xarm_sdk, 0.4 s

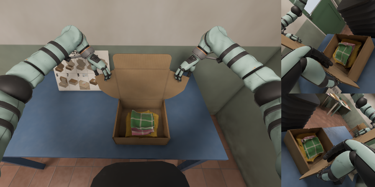R 505 -225 307, -3 0 -100, -30 95 1, 31, tips 11 14 105, 18 56 106, 4 59 106. L 524 174 306, -3 0 -100, 38 92 -1, 32, tips 11 -14 105, 18 -56 105, 4 -60 106. Base. Head -2 49. Camera 84 -3 702, 64 -2 -77, -3 -100 0
right.set_servo_cartesian([505.0, -225.1, 307.0, 179.4, -1.6, -162.4])
right.set_gripper_position(325)
right.move_thumb(11.4, 13.9, 105.0)
right.move_index(17.6, 55.5, 105.6)
right.move_middle(3.9, 59.2, 106.2)
left.set_servo_cartesian([524.1, 173.8, 305.7, -179.3, -1.9, 157.6])
left.set_gripper_position(339)
left.move_thumb(11.2, -13.6, 104.9)
left.move_index(17.6, -56.3, 105.3)
left.move_middle(4.0, -60.4, 106.0)
base.move(0.0, 0.0, 0.0)
head.move(-1.7, 48.8)

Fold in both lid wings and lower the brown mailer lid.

right.set_servo_cartesian([495.4, -218.7, 307.7, 179.0, -3.0, -163.3])
right.set_gripper_position(135)
right.move_thumb(13.1, 22.6, 105.0)
right.move_index(17.7, 46.0, 105.7)
right.move_middle(3.0, 48.6, 105.5)
left.set_servo_cartesian([513.2, 168.9, 306.4, -179.0, -2.8, 158.9])
left.set_gripper_position(94)
left.move_thumb(12.5, -22.9, 104.0)
left.move_index(17.6, -48.3, 105.4)
left.move_middle(3.8, -51.9, 104.9)
base.move(0.0, 0.2, 0.0)
head.move(-1.6, 48.6)
